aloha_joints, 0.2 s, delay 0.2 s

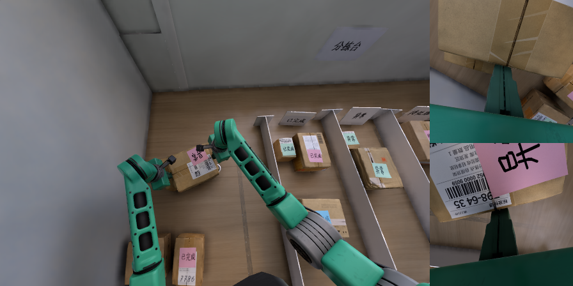R joints -11 -22 58 60 152 116 64, 435 -103 269, 0 19 -98, 100 0 0, 0. L joints -10 -21 54 64 152 117 63, 435 112 270, 0 -19 -98, -100 -1 0, 0. Torso joints 527. Base. Camera 251 -23 974, 33 -15 -93, -41 -91 0
[-0.177, -0.365, 0.948, 1.124, 2.646, 2.049, 1.094, 0.00, -0.197, -0.384, 1.016, 1.055, 2.656, 2.019, 1.111, 0.00, 0.527, 0.000, 0.000, 0.000]

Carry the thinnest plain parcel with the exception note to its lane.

[-0.179, -0.372, 0.985, 1.140, 2.625, 2.117, 1.066, 0.00, -0.200, -0.392, 1.052, 1.071, 2.638, 2.084, 1.085, 0.00, 0.527, 0.000, 0.000, 0.000]
